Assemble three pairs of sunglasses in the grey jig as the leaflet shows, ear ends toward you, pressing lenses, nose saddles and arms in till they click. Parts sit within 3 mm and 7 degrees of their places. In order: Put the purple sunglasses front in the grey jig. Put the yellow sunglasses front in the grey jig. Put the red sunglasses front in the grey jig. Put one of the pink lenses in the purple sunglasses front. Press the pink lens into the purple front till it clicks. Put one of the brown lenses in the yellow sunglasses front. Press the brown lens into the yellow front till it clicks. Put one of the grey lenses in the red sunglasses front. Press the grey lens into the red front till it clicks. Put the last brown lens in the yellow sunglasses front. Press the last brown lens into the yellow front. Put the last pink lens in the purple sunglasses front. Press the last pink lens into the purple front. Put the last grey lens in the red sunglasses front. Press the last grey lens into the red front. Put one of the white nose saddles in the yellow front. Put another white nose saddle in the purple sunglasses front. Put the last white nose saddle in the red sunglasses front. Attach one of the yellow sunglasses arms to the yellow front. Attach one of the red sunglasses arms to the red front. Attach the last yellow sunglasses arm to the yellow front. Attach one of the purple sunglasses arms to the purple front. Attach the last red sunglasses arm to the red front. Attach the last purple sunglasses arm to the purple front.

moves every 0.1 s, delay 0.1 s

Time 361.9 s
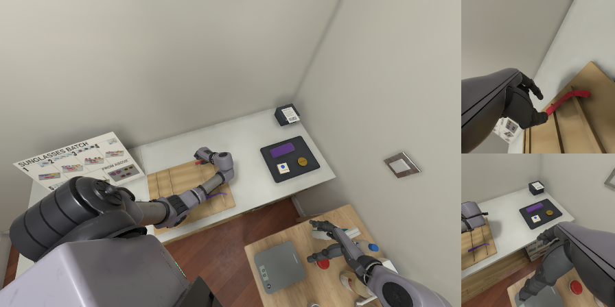C565 R566644240443582497545534583096t515488623i526605624m505606625r484606622l460602603e560637156 L456711340444582486547517414015t515474625i522433625m505457574r489460566l473462559e446651264 E546565

hold
hold
L499500500
hold
L499500499
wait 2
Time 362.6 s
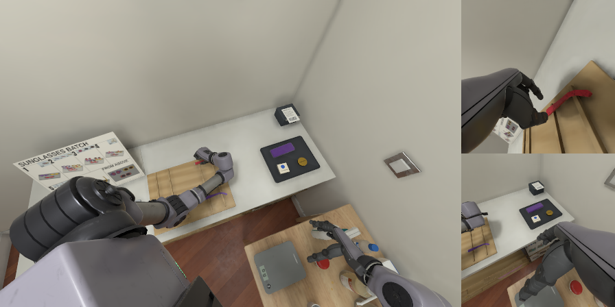C565 R566644240443582497545534583096t515488623i526605624m505606625r484606622l460602603e560637156 L455711340444582486548517414015t515474625i522433625m505457574r489460566l473462559e446651264 E546565

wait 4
L500510500499500500500
L500518501
L499518501
L500513500
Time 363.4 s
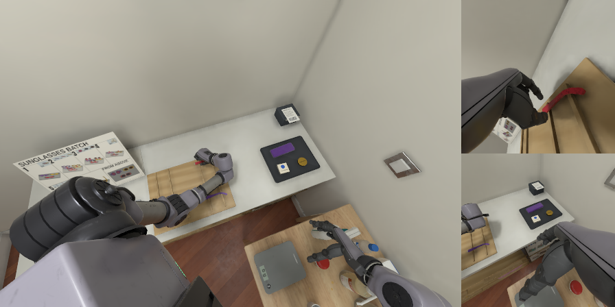C565 R566644240443582497545534583096t515488623i526605624m505606625r484606622l460602603e560637156 L455715340444582485548516414015t515474625i522433625m505457574r489460566l473462559e447651265 E546565

L500507499
hold
hold
hold
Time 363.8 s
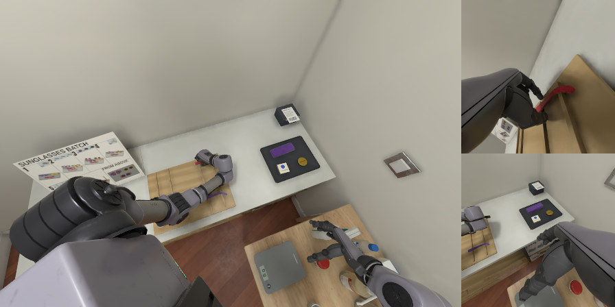C565 R566644240443582497545534583096t515488623i526605624m505606625r484606622l460602603e560637156 L455719340444582485548516414015t514474625i522433625m505457574r489460566l473462559e448651266 E546565

Lt501495500i500503500
Lt501494500i500504500
Lt501494500i500504500
Lt500495500i500504500
Lt500495500i500504500
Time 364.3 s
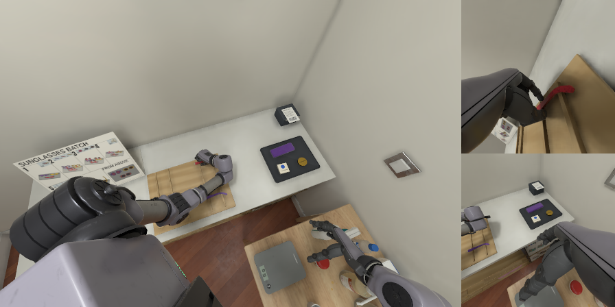C565 R566644240443582497545534583096t515488623i526605624m505606625r484606622l460602603e560637156 L455719340445582485548516414007t515468625i522437625m505457574r489460566l473462559e448651266 E546565

Lt500495500i500504500
Lt500495500i500505500
Lt500499500i500501500
Lt501493498i500506498m500500499r500500499
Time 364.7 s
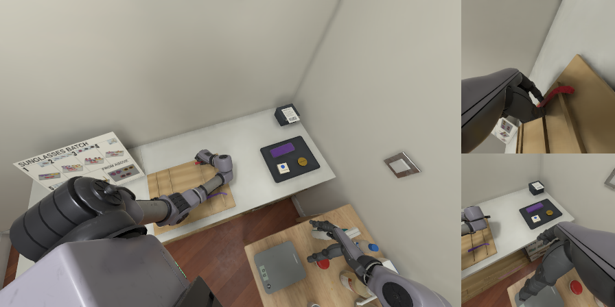C565 R566644240443582497545534583096t515488623i526605624m505606625r484606622l460602603e560637156 L455719340444582485547516414001t515464625i522440626m505457574r489460566l473462559e448651266 E546565

Lt501487495i499512495m500500497r500500497l500500497
Lt502484494i499515494
Lm500500497r500500497
Lt504485495i499515494m500500497r500500497l500500498
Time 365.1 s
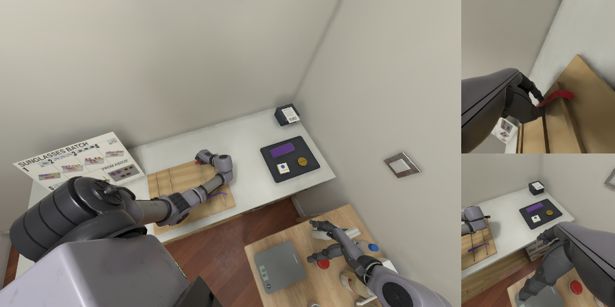C565 R566644240443582497545534583096t515488623i526605624m505606625r484606622l460602603e560637156 L455719340444582485548516414000t513462624i521441625m505457572r489460563l473462557e448651266 E546565

Lm500500497l500500498
Lm500500497r500500497l500500498
hold
Lm500500497r500499497l500499498
L500493501
L500482501t505487496i499513495m500500497r500499498l500499498
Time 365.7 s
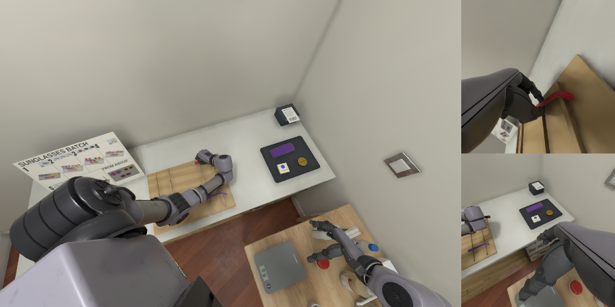C565 R566644240443582497545534583096t515488623i526605624m505606625r484606622l460602603e560637156 L455719340444582485548516414000t513462624i521441625m505456567r489460559l473462554e448651266 E546565

L500469500500501498500m500500497r500499498l500499498
L500458500500502496500t504488496m500499498
L500448501499503493500i499512496r500499499l500499499
L501441501499503492500m500499499r500499499
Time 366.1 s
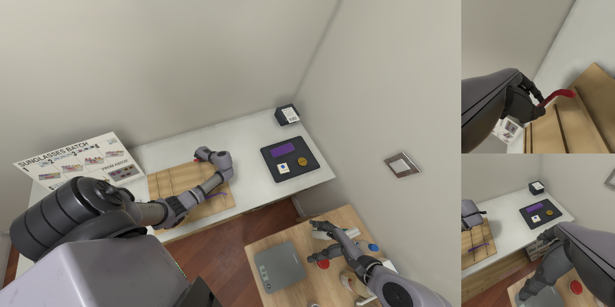C565 R566644240443582497545534583096t515488623i526605624m505606625r484606622l460602603e560637156 L456706340447584486547515413000t514463624i521441625m505456563r488458556l472461551e444651262 E546565

L503440501499504491500t503488496
L506439502499505489500
L516454507498506486500
L532476513497508481500
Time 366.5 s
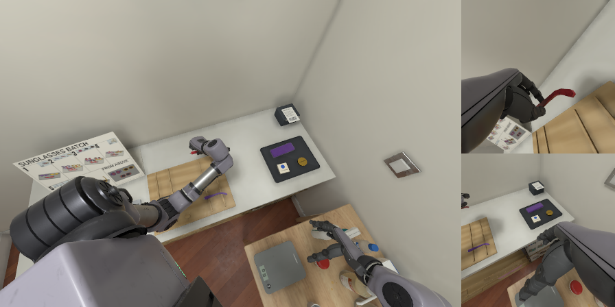C565 R566644240443582497545534583096t515488623i526605624m505606625r484606622l460602603e560637156 L457681341459591488542507410000t514463624i521441626m505455563r488457555l472460551e438652261 E546565

L538492514498508481500
L531498511499507485500
L518500506499504491500
L508500503
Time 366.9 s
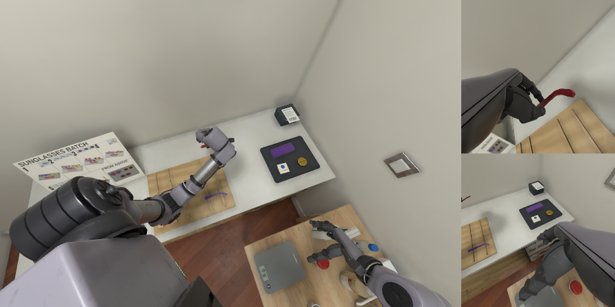C565 R566644240443582497545534583096t515488623i526605624m505606625r484606622l460602603e560637156 L472675345482598488532494405000t514463624i521441626m505455563r488457555l472460551e441651266 E546565

hold
hold
hold
B498500503
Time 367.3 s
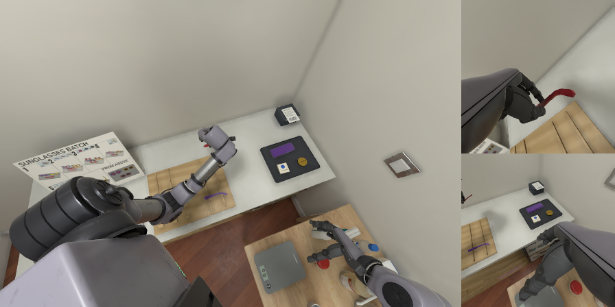C565 R566644240443582497545534583096t515488623i526605624m505606625r484606622l460602603e560637156 L474675346485598488531493405000t514463624i521441626m505455563r488457555l472460551e441651267 E546565

Lt504489496 B492501510
B484502520
B475504531
B467504542
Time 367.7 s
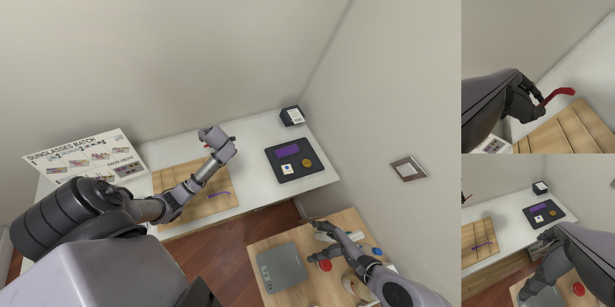C564 R563645242443582496543534583096t515488623i526605624m505606625r484606622l460602603e559638157 L469676347485598488532493406000t515463624i521441626m505455563r488457555l472460551e440652268 E545565

B460505551
B454505558
B448505566
L498501499500500500500 B444505571
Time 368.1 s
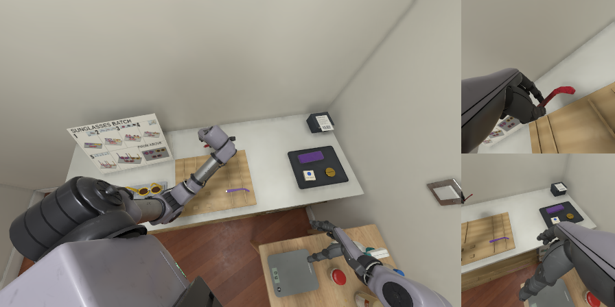C565 R564644240443582495542534584096t515488623i526605624m505606625r484606622l460602603e562637155 L468675343486598487534493406000t515463624i521441626m505455563r488457555l472460551e442651265 E546565

B441506575
L500500500 B438506579
B437505580
B438505579
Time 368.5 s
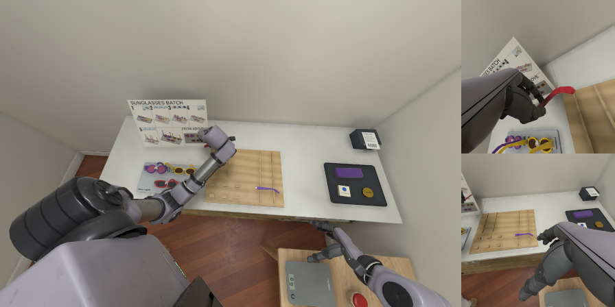C565 R565644242443582494541534584096t515488623i526605624m505606625r484606622l460602603e564638157 L468675344486598487535493406000t515463624i521441626m505455563r488457555l472460551e444651267 E546565

B439505578
B442505574
B446505569
B450505564
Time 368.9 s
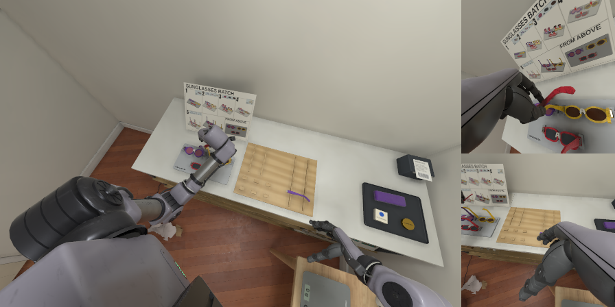C565 R566647241443582495541534584096t515488623i526605624m505606625r484606622l460602603e565640157 L470677344486598487534493406000t515463624i521441626m505455563r488457555l472460551e444654266 E546565

B456505556
B463505547
B471504537
B479503528
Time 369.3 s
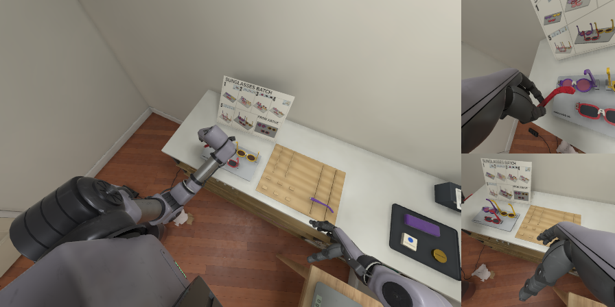C565 R565646242443582495543534584096t515488623i526605624m505606625r484606622l460602603e562640157 L470677345486598487533493406000t515463624i521441626m505455563r488457555l472460551e442653267 E546565

B487502517
hold
hold
hold
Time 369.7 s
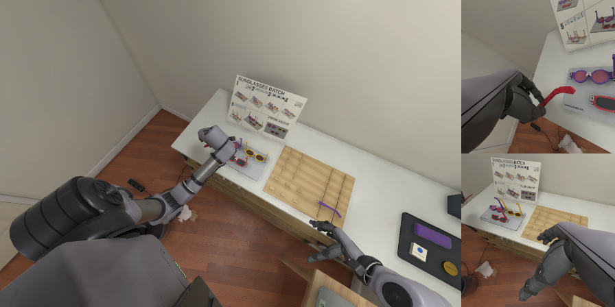C565 R569642240443582497544534583096t515488623i526605624m505606625r484606622l460602603e564635156 L476673346486598488531493405000t515463624i521441626m505455563r488457555l472460551e444649266 E546565

hold
hold
hold
L506500502500503492500
L513499505499506484500
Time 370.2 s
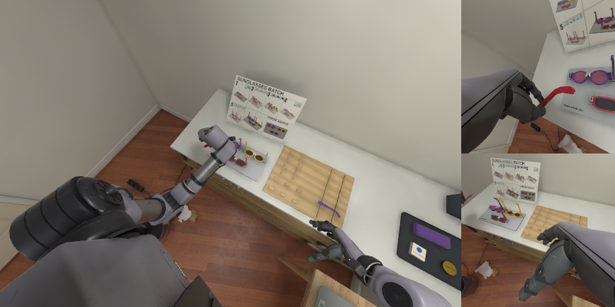C565 R569642240443582497544534583096t515488623i526605624m505606625r484606622l460602603e564635156 L476673346485598488531493405000t515463624i521441626m505455563r488457555l472460551e444649266 E546565

L518499509499509475500
L523501511498512468500
L523504510497514465500
L522510509496514464500t502489497
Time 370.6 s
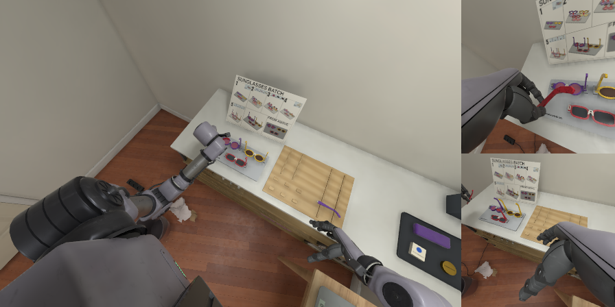C565 R569642240443582497544534583096t515488623i526605624m505606625r484606622l460602603e564635156 L485673349517597486515483402000t515463624i521441626m505455563r488457555l472460551e430647271 E546565

L515529506496513464500
L508547503496512466500
L501551502497509472500
L499548503498507477500
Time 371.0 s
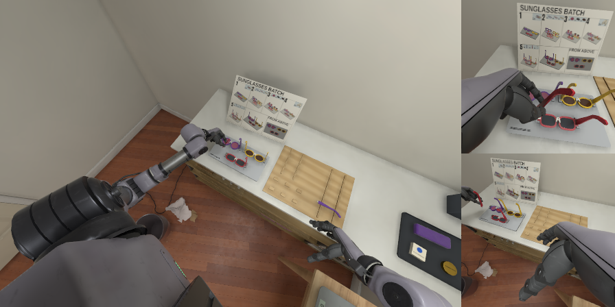C565 R569642240443582497544534583096t515488623i526605624m505606625r484606622l460602603e564635156 L494684351557577472484477404000t515463625i521442625m505455563r488457555l472460551e409639277 E546565

L498539504499506482500
L498531503499504487500
L499518502499502492500
L499508501
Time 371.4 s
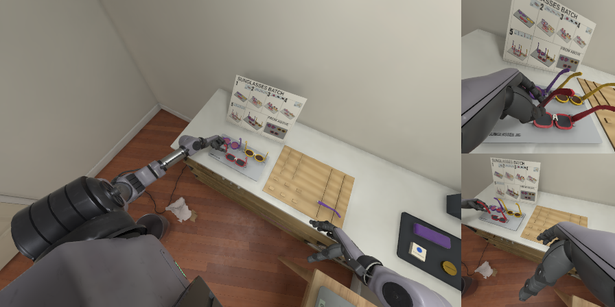C565 R569642240443582497544534583096t515488623i526605624m505606625r484606622l460602603e564635156 L494700352573558464469481407000t515463625i521442625m505455563r488457555l472460551e410638282 E546565

hold
hold
hold
hold
hold
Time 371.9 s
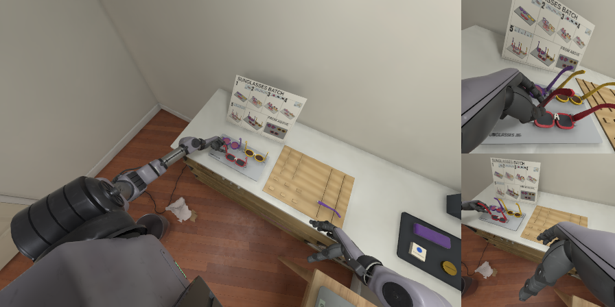C565 R569642240443582497544534583096t515488623i526605624m505606625r484606622l460602603e564635156 L494702352574556463468481407000t515463625i521442625m505455563r488457555l472460551e411638283 E546565

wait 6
L501500500
hold
L501500501
hold
hold
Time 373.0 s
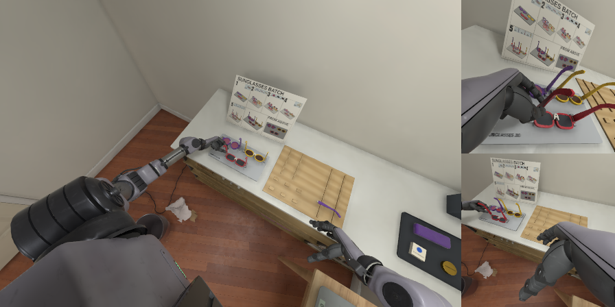C565 R569642240443582497544534583096t515488623i526605624m505606625r484606622l460602603e564635156 L494702352574556463468481407000t515463625i521442625m505455563r488457555l472460551e411638283 E546565

hold
hold
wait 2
L500501500498500502500
L500502500497499503500
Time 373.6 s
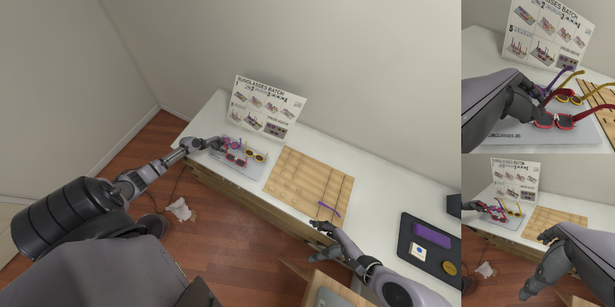C565 R569642240443582497544534583096t515488623i526605624m505606625r484606622l460602603e564635156 L494702352574556463468481407000t515463625i521442625m505455563r488457555l472460551e411638283 E546565

L500501500498499502500
L500502499
L500503500
L501504500
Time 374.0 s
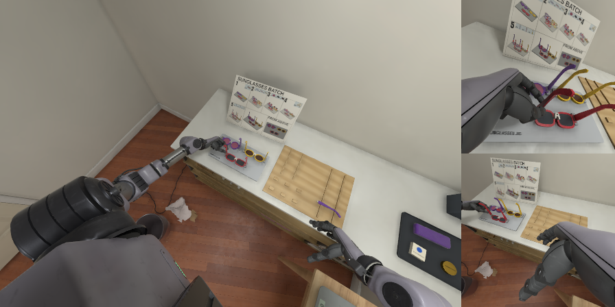C565 R569642240443582497544534583096t515488623i526605624m505606625r484606622l460602603e564635156 L494703352573557462470478407000t515463625i521442625m505455563r488457555l472460551e412639283 E546565

hold
L500501500
hold
Lt504488496i499512495
hold
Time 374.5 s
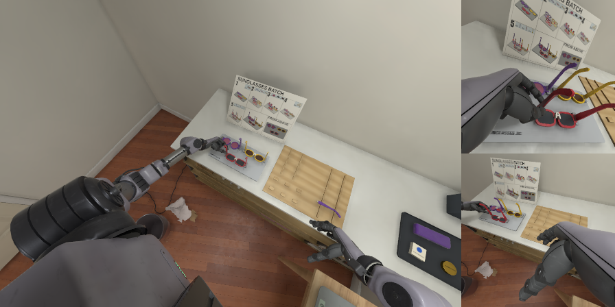C565 R569642240443582497544534583096t515488623i526605624m505606625r484606622l460602603e564635156 L494704352573557462470478407000t515463625i521442625m505455563r488457555l472460551e413639283 E546565

hold
L500502500t504481493i498518492m500500501r500500501
L500503500t505474489i498525487
L500504499t505473489i498526487
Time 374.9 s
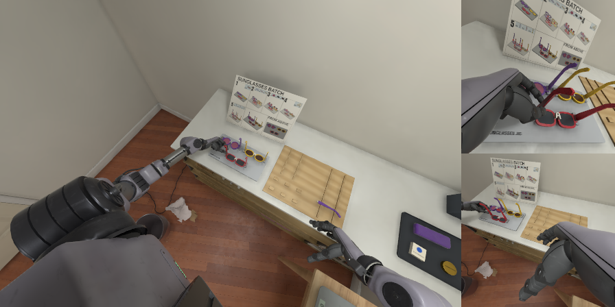C565 R569642240443582497544534583096t515488623i526605624m505606625r484606622l460602603e564635156 L494705352573557462470478407000t515463625i521442625m505455563r488457555l472460551e413639283 E546565

L500504499
L499505498m500500499
L498507497
L498508497
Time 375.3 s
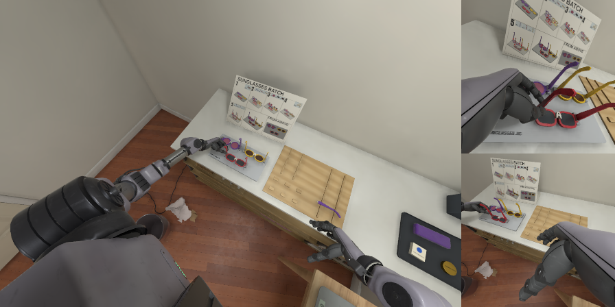C565 R569642240443582497544534583096t515488623i526605624m505606625r484606622l460602603e564635156 L495706352573557462470478407000t515463625i521443625m505455563r488457556l472460551e413639283 E546565

L498509496
L498508496499500501500
hold
L499505496
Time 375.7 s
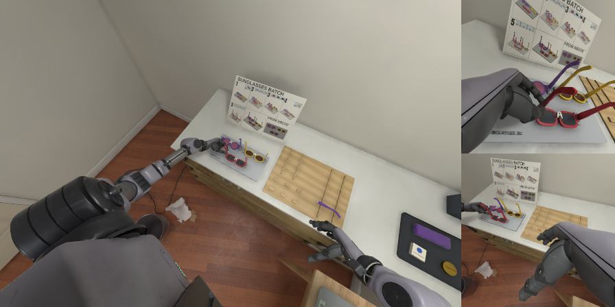C565 R569642240443582497544534583096t515488623i526605624m505606625r484606622l460602603e564635156 L494706352574556463470478407000t516464625i521443625m505455562r488457556l472460551e414640283 E546565

L499503497
L499501498
L500499499
hold
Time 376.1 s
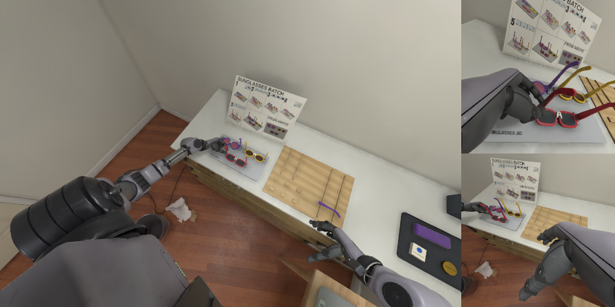C565 R569642240443582497544534583096t515488623i526605624m505606625r484606622l460602603e564635156 L494706352573556462470478407000t515463625i521443625m505455562r488457556l472460551e413639283 E546565

hold
L499500500t504479492i498519491
Lt501493498i499507498
L500499500t500501500i500499500
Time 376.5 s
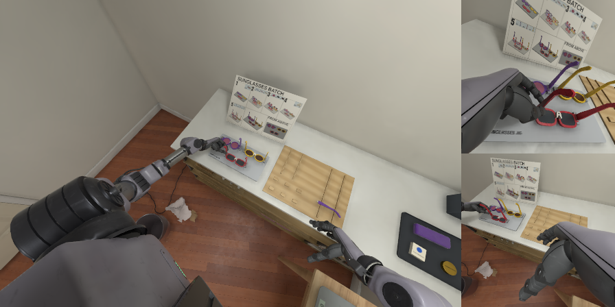C565 R569642240443582497544534583096t515488623i526605624m505606625r484606622l460602603e564635156 L494705352573557462470477407000t514463625i521442625m505455562r488457556l472460551e413639283 E546565

hold
L500499500t500501500
Li500500499
Lt500502500i500498500
Lt501508499i501493500m500501503r500501503l500501502
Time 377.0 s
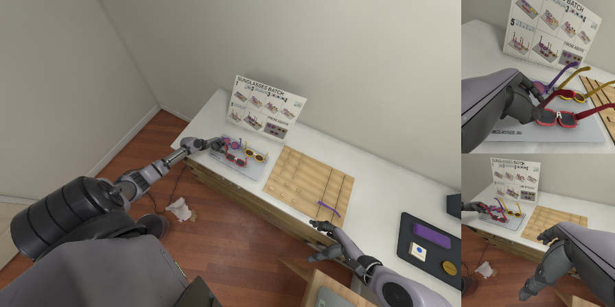C565 R569642240443582497544534583096t515488623i526605624m505606625r484606622l460602603e564635156 L494705352573557462470477407003t514466625i522440625m505455562r488457556l472460551e413639283 E546565

Li501493500m500501506r500501505l501502505
Lt501505500i500496501r500501505l501502506
L497499501m500500506r500501505l500501505
L489495505t500501500i500499500m500500506r500501505l500500504
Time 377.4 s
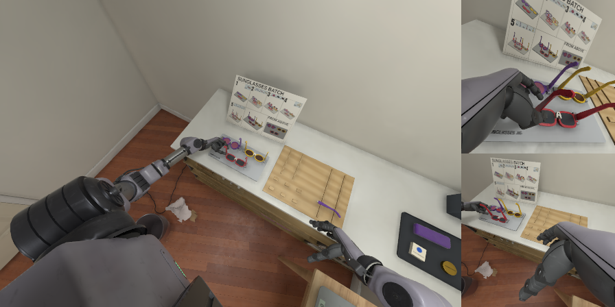C565 R569642240443582497544534583096t515488623i526605624m505606625r484606622l460602603e564635156 L494705352573557462470477407013t515473624i522434625m505456568r488459561l473462555e413639283 E546565

L483487509t500501500r500501504
L482475510500500501500i500499500m500500503
L486466506500499504500
L493462502501496511500
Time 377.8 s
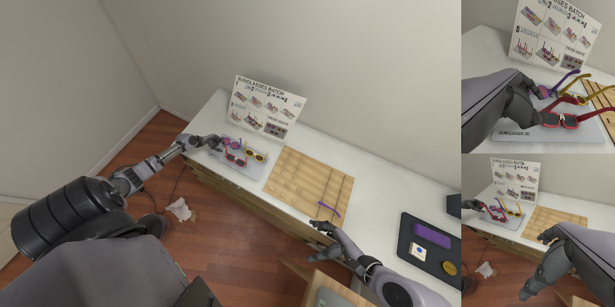C565 R569642240443582497544534583096t515488623i526605624m505606625r484606622l460602603e564635156 L488699355573557462470477407014t515474624i522433625m505456573r489460566l473462559e406635286 E546565

L497459499502494516500
L497460497503492522500
L491466495503490529500
L485474494504487533500
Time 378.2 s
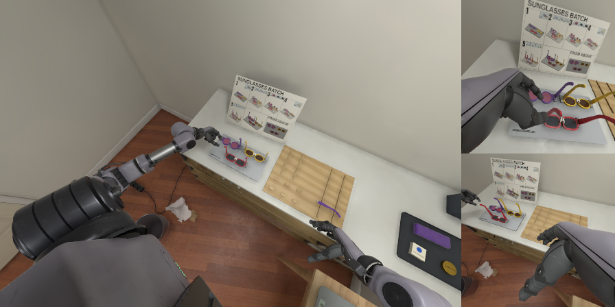C565 R569642240443582497544534583096t515488623i526605624m505606625r484606622l460602603e564635156 L485683355560574469483474405015t515474624i522433626m505456574r489460566l473462559e398631284 E546565

L480487493504488532500
L480497492503490527500
L485500493502493520500
L491500496501496512500
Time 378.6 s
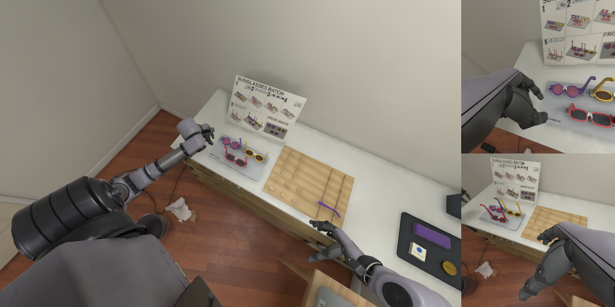C565 R569642240443582497544534583096t515488623i526605624m505606625r484606622l460602603e564635156 L476676353526595482511478403015t515474624i522433626m505456574r489460566l473462559e408639279 E546565

L496501498500498506500
hold
hold
hold
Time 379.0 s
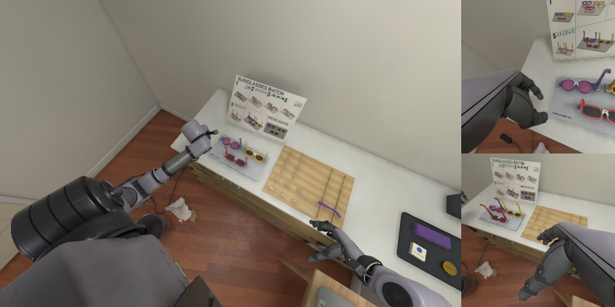C565 R569642240443582497544534583096t515488623i526605624m505606625r484606622l460602603e564635156 L473677352516597484518481403015t515474624i522433626m505456574r489460566l473462559e414642276 E546565

B501499497
B504495490
L501500500 B508490480
B512485468
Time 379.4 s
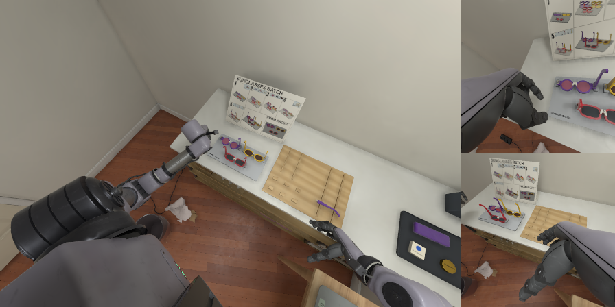C565 R570642239443582497545534583096t515488623i526605624m505606625r484606622l460602603e565635155 L474677352516597484517481403015t515474624i522433626m505456574r489460566l473462559e415642277 E546565

B515481458
B518477450
B520472442
B523468433
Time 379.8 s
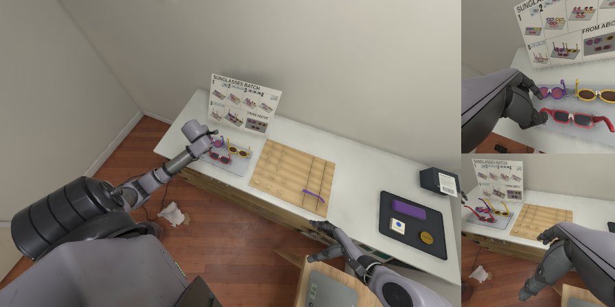C565 R569647238443582498546534582096t515488623i526605624m505606625r484606622l460602603e563640154 L475681352516597483516481403015t515474624i522433626m505456574r489460566l473462559e415647277 E546565

B524466428
B526464424
B527462421
B527462420
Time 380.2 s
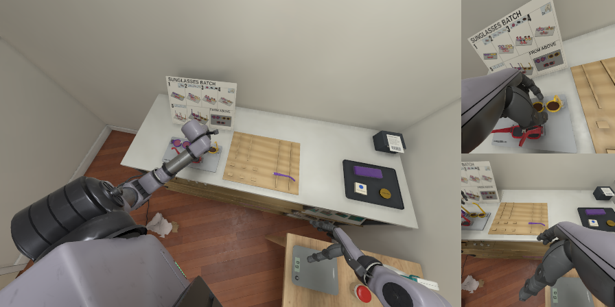C566 R571645236443582498546534582096t515488623i526605624m505606625r484606622l460602603e565638152 L477680349516597483516481403015t515474624i522433626m505456574r489460566l473462559e417645275 E546565

B526463422
B525464424
B525464426
B523467432
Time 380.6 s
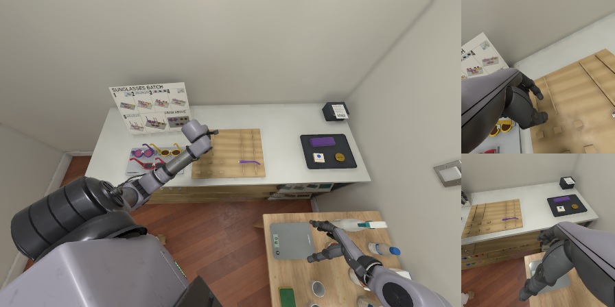C565 R574648232443582499547534582096t515488623i526605624m505606625r484606622l460602603e567641148 L481683347515597483515481403015t515474624i522433626m505456574r489460566l473462559e421648273 E546565

B521470437
B519475445
B516479455
B513484464
